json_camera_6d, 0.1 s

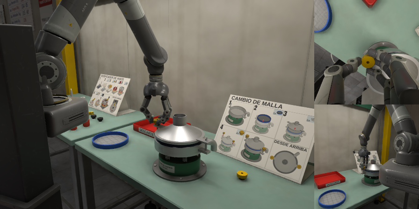R -2 66 1129, 2 97 25, 99 2 -13, 31, tips 0 -25 175, 30 11 173, 0 30 178, -30 11 173. Base. Camera 542, -2 -97 -25
{"arm": {"position": [-0.002, 0.066, 1.129], "rotation": [0.125, -0.251, 0.960, 0.992, 0.016, -0.125], "gripper": 0.031, "thumb": [0.000, -0.025, 0.175], "index": [0.030, 0.011, 0.173], "middle": [0.000, 0.030, 0.178], "ring": [-0.030, 0.011, 0.173]}, "base": [0.000, 0.000, 0.000]}

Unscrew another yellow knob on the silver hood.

{"arm": {"position": [0.002, 0.066, 1.128], "rotation": [-0.363, -0.229, 0.903, 0.931, -0.107, 0.348], "gripper": 0.017, "thumb": [0.000, 0.000, 0.165], "index": [0.030, 0.011, 0.173], "middle": [0.000, 0.007, 0.172], "ring": [-0.030, 0.011, 0.173]}, "base": [0.000, 0.000, 0.000]}
